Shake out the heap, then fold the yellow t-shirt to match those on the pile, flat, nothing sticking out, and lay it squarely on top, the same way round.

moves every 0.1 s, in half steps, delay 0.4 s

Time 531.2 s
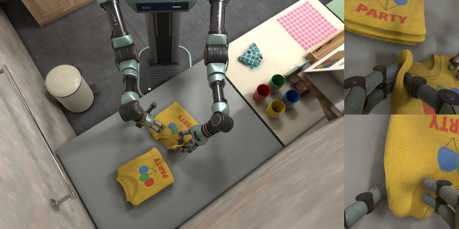C571 R485790338534594506575477438055t500464645i512536646m488536646e454755411 L515782311434571477450480584000t500508644i512491646m488492646e553744405

R498506502
hold
R500506502500500500500t500499501
hold
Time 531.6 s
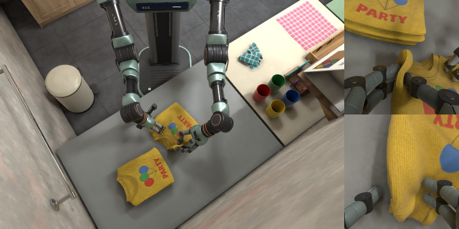C571 R485793338534594507575477438057t500463645i512536646m488536646e454755411 L515782311433571477450480584000t500508644i512491646m488492646e553744405

hold
Rt500498501
L500498502
hold
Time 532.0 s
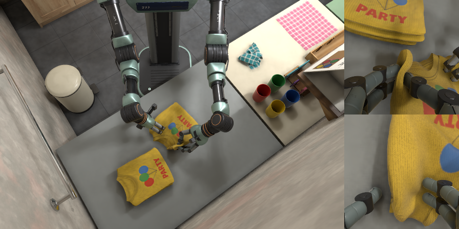C571 R485793338533594507575478438056t500463645i512536646m488536646e454754411 L515782311433571477450480584000t500508644i512491646m488492646e553744405

Rt500501500i500498500m500499500
R502506500498500496500t500506500i500495500m500495500
R504506498496502494500t500513498i500490499m500490499
R504506498496502494500t500522495i500484497m500483497
R504506500496502494500t500520495i500484497m500484497
R504500500494502494500t500494502i500502501m500502501
R504496500494502494500t500494504i500503502m500503502
R504496500496502494500t500497502i500501501m500501501
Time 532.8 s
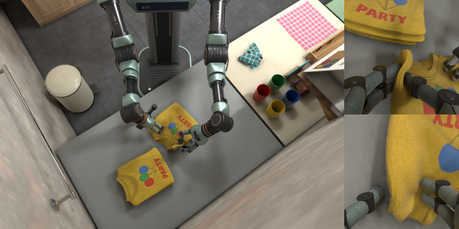C571 R485793338534594506575477438047t500468645i512532646m488533646e454755411 L515782311433571477450480584000t500508644i512491646m488492646e553744405

R504500500496502494500t500497502i500501501m500501501
R504502500494502494500t500501500i500497500m500498500
R504502498494502492500t500506499i500494499m500494499
R504504498494502492500t500511496i500490497m500490497
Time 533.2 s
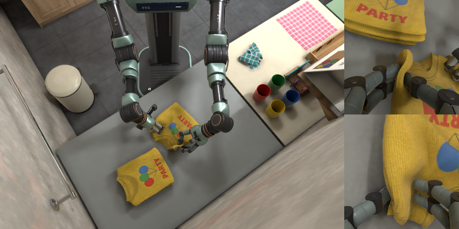C571 R487793337538592503573472438031t500478644i512525646m488525646e454756413 L515782311433571477450480584000t500508644i512491646m488492646e553744405

R504502498494502492500t500518493i500485495m500485495
R504498500492502490500t500515494i500487496m500487496
R504498500492504488500t500507499i500493499m500493499
R502500502492504488500t500498503i500500502m500500502
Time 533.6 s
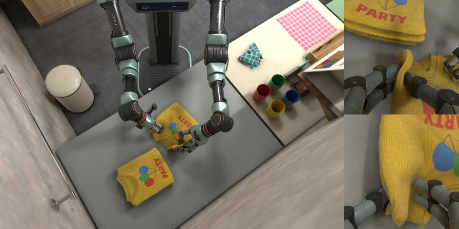C571 R487793336542591499571467437027t500479644i512522646m488523646e453758414 L515782311433571477450480584000t500508644i512491646m488492646e553744405

R502500500490504486500
R502500500486506484500i500499501m500499501
R502500500486506484500t500503499i500496499m500496499
R502500500490504486500t500506498i500494498m500494498
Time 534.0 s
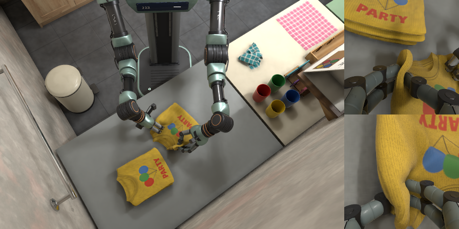C571 R488794335548587494567459438003t500492640i512512643m488512643e452760416 L515782311433571477450480584000t500508644i512491646m488492646e553744405

R504502500494502490500t500505499m500495499
R504502500m500495499
R502500500i500495499
Rt500505499
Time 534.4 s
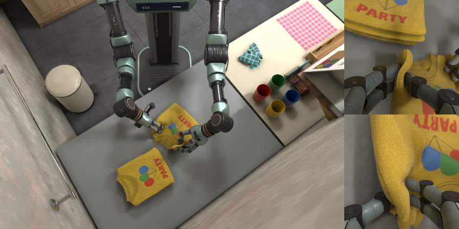C571 R489794335557581485560447439005t500491642i512512645m488513645e449765421 L515782311433571477450480584000t500508644i512491646m488492646e553744405

Rm500494498
Rt500508497i500492497m500492497
Rt500510495i500489496m500489496
Rt500513494i500487495m500487495
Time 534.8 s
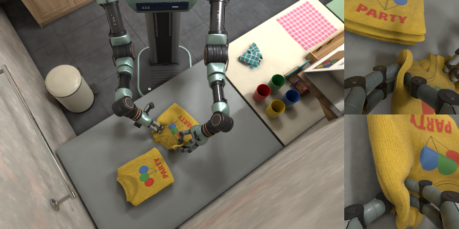C571 R490794335560578483557443440002t500492642i512511645m488512645e448766422 L515782311433571477450480584000t500508644i512491646m488492646e553744405

Rt500515492i500486494m500485494
Rt500517491i500484493m500484493
Rt500518490i500483492m500483492
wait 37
R500492502
R500484504
R502478506t500516491i500484493m500485493
R502478506t500510495i500489496m500489496
R504478506t500505498i500493498m500493498
R504478506500502500500
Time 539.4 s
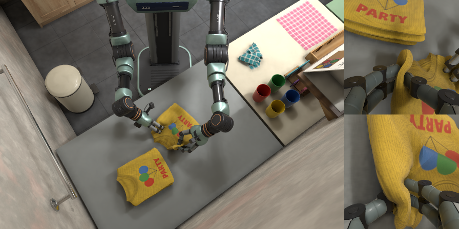C571 R490793335560578483557443440000t500493643i512511645m488511645e448766422 L515782311433571477450480584000t500508644i512491646m488492646e553744405

R504476508502504498500t500506497
R502476508506506496500t500507497i500492497m500492497
R504476508508508496500
R504476506508508496500
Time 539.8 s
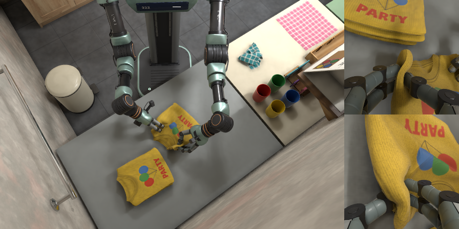C571 R490790335560578483557443440001t500493643i512511646m488511646e449765422 L515782311433571477450480584000t500508644i512491646m488492646e553744405

R506478508508508496500
R504478508508508496500
R502486506
hold
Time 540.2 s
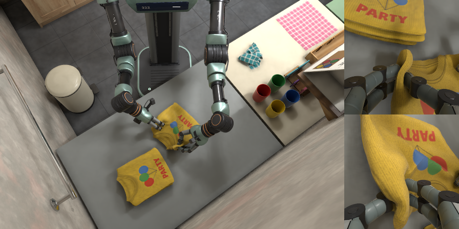C571 R491785337561578483552445435001t500492644i512510646m488511646e450765422 L515782311433571477450480584000t500508644i512491646m488492646e553744405

R500498502
hold
hold
hold
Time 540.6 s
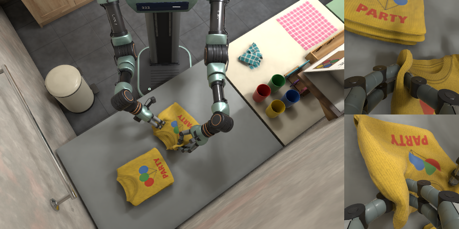C571 R492782338562577484548447431001t500492644i512510646m488511646e450765422 L515782311433571477450480584000t500508644i512491646m488492646e553744405

R502492500502502498500 L500492498496502498500
R504488496502504498500 L500488492494502498500
R506486494504504498500 L498484490492502498500
R506486494504504500500 L498486490492502498500
R506484494504504500500 L498484490492504498500
R504484494502504498500 L500484490494504498500
R504486494502504498500 L500484492492502496500
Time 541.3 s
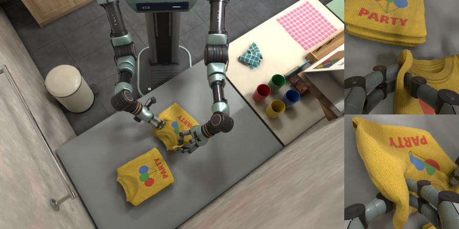C571 R492781337562577484547447429001t500492644i512510646m488511646e450764421 L515781310434571476450483585000t500508644i512491646m488492646e553743404

R504486494504504498500 L498486492492502496500
R506484494504504498500 L498486492492502498500
R506484494504504498500 L500484490494504498500
R506486496504504498500 L500484490494502498500
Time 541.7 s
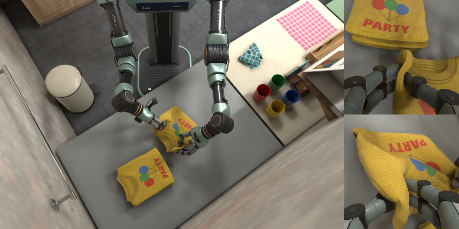C571 R493778335562577484545449427001t500492644i512510646m488511646e451762419 L515778307434571474452488587000t500508644i512491646m488492646e553741403

R506486496504504498500 L498482490492502498500
R504486494502504498500 L498486492492502498500
R504486494502504500500 L498486492492504496500
R502490498502504500500 L500490496
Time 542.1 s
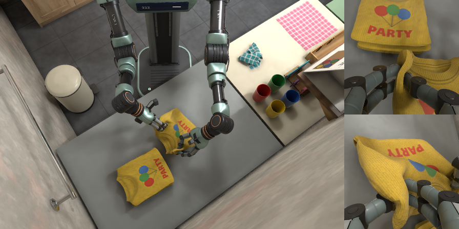C571 R495775333563576485542450424001t500492644i512510646m488511646e452761417 L515775305435571472454493588000t500508644i512491646m488492646e553739402

hold
hold
hold
hold
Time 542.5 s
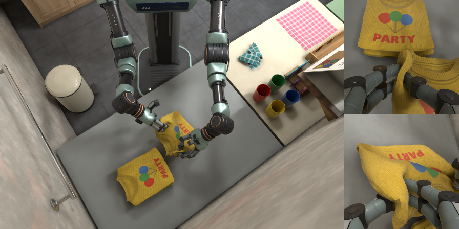C571 R496773332563576484539452422001t500492644i512510646m488511646e452759415 L515773302436571469455499589000t500508644i512491646m488492646e552737400

hold
hold
R498498502
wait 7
B504496505
B513486517
B525474531
L494502498 B534465541
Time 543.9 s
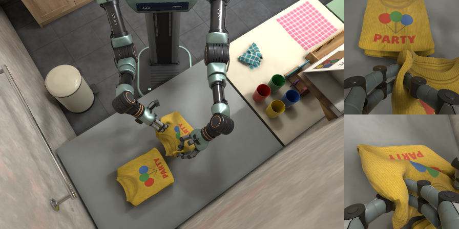C571 R496773332563576484539452421001t500492644i512510646m488511646e452759415 L515773302436571469455499589000t500508644i512491646m488492646e552736400

B537463543
B534466540
B526475531
B513487517
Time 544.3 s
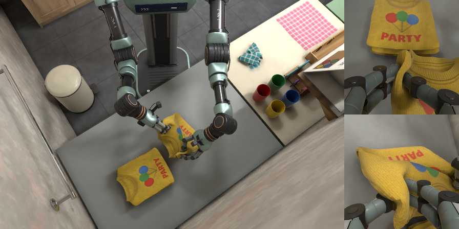C571 R499772328563577487542452423001t500492644i512510646m488511646e451759408 L519772299438570466451499587000t500508644i512491646m488492646e551736398

hold
hold
hold
hold
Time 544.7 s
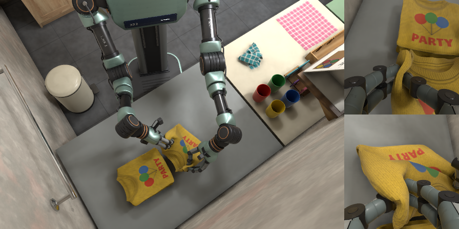C571 R502774313565576495550452428001t500492644i512510646m488511646e447759389 L525774287442571460442499581000t500507644i512491646m488491646e548736390

hold
hold
hold
hold
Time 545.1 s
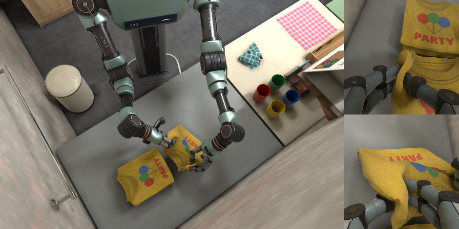C571 R504772314564576495551452429001t500492644i512510646m488511646e447759388 L528772288442571459441499581000t500507644i512491646m488491646e548737390

hold
hold
hold
hold
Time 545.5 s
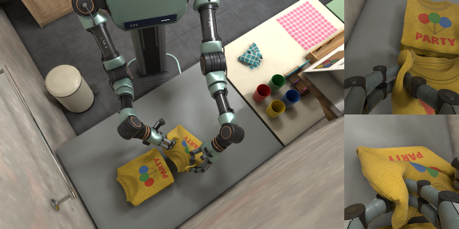C571 R503773313564576495551452429001t500492644i512510646m488511646e447759388 L527773287442571459441499581000t500507644i512491646m488491646e548736390

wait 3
B502500497
B510501484
B522502466
B531503452
